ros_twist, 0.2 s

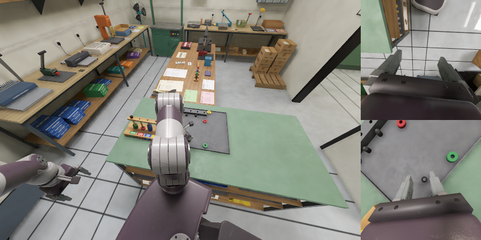R 117 -513 80, -25 -52 -82, -90 43 0, 44. L 434 13 213, 0 0 -100, -11 99 0, 94. Base. Head -65 50. Camera -26 -72 802, 27 -58 -77, -90 -43 0

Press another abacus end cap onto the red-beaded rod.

right_twist: {linear: {x: -0.032, y: -0.010, z: -0.079}, angular: {x: 0.00, y: -0.01, z: -0.03}}
right_gripper: {position: 0.044}
left_twist: {linear: {x: 0.000, y: 0.000, z: 0.000}, angular: {x: 0.00, y: 0.00, z: 0.00}}
left_gripper: {position: 0.094}
cmd_vel: {linear: {x: 0.000, y: 0.000}, angular: {z: 0.00}}
head: {pan: 0.00, tilt: 0.00}
